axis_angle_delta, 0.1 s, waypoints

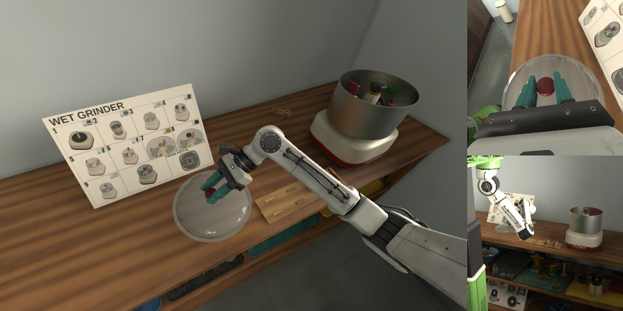R 769 19 907, 16 80 -58, 98 -19 0, 35. Base. Camera 503 146 1401, 51 -41 -75, -63 -78 0

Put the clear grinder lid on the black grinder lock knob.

position: -0.8 -5.8 5.0; rotation: 0.07 0.02 -1.00 7.6; gripper: 0.1
base: 0.0 0.1 0.0
